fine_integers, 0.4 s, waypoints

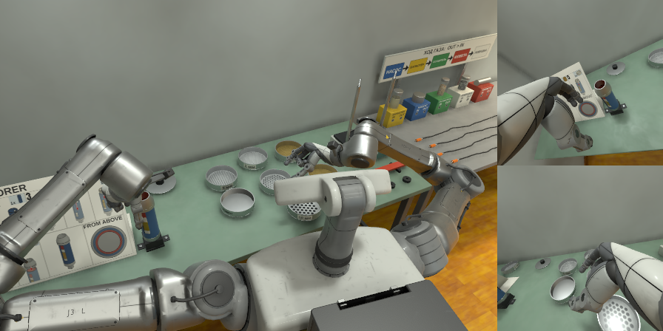R 503 -99 983, 5 74 -67, 100 -7 1, 36, tips 13 15 134, 16 87 135, 7 47 80, -11 43 71. L 375 379 1042, 2 -1 -100, -89 -45 -1, 71, tips 11 -7 134, 25 -94 135, 7 -95 135, -11 -43 71. Base. Camera -304 260 1711, 75 -20 -63, -26 -97 1
50293,-9872,98320,-17979,-16817,-7977,3584,1272,1472,13380,1622,8678,13539,676,4675,8006,-1077,4317,7096,37517,37867,104162,26765,-16385,315,7143,1149,-709,13361,2512,-9438,13548,696,-9507,13543,-1073,-4337,7084,0,0,0

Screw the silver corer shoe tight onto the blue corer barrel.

50348,-9867,98294,-17988,-16807,-7976,3585,1287,1478,13382,1624,8694,13541,677,4722,7968,-1074,4310,7096,35447,38085,104727,27138,-15712,98,7151,1137,-736,13360,2514,-9423,13548,647,-9542,13566,-1075,-4336,7093,-1,1,3
